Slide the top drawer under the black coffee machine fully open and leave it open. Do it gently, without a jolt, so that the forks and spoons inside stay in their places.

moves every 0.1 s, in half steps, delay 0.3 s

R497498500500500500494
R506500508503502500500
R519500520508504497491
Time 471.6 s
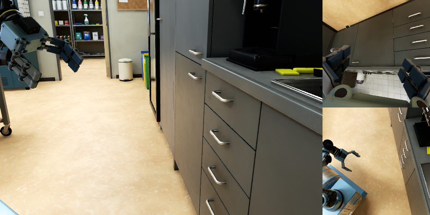C518 R439529408569567473546489588120

R541498538517506494500
R561498552524510492493
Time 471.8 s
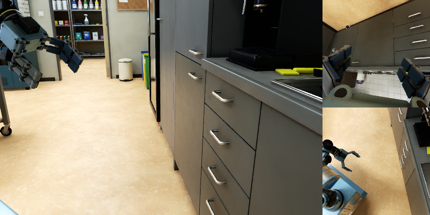C518 R439529408569567473546489588114

R575500563529512491500
R581500568532512491494
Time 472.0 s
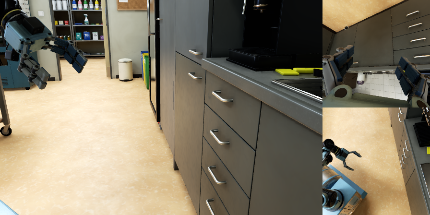C518 R442529411569567474548484587107

R584500568533512490500
R586500569533514490494
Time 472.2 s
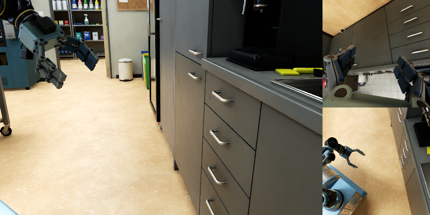C518 R450529417570568478551475582101

R586502569535514491500
R587504568535512491493
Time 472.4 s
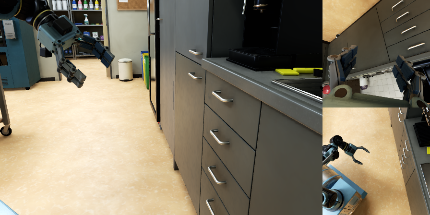C518 R459530424571568482554464576096

R587506565535512494500
R587508565535512494494
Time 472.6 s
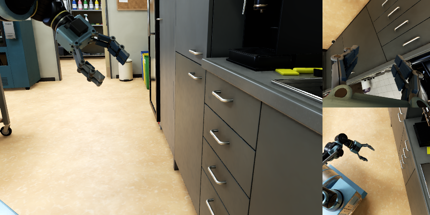C518 R468530431572568486557453568090

R588510564534512496500
R589512559535512497494
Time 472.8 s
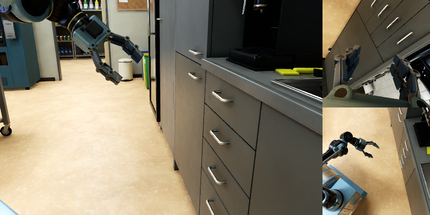C518 R478531438574567491558443558083

R589516557535512497500
R589520554535512497494
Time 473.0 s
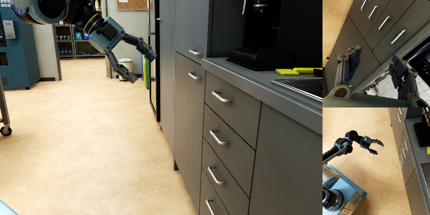C518 R487532445574567496560436548077

R583522546531512498500
R574524535528510499494
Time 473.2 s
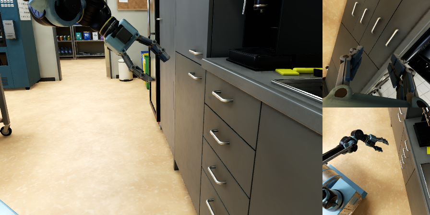C518 R497533451575566501562430536071

R555522523523508499500
R536518514516504501500
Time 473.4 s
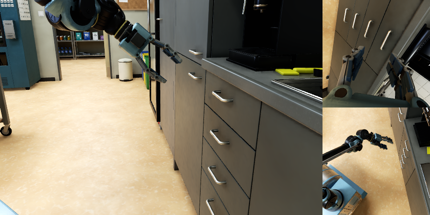C518 R506536457575565506563426524065

R519510506508502500500
hold
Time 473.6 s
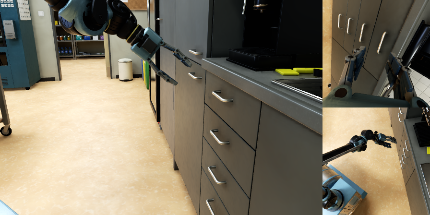C518 R514539460576565509563424515059

hold
hold
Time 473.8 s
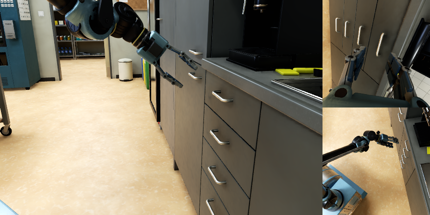C518 R517540461576564511564424510060

hold
R497498503
R496498504
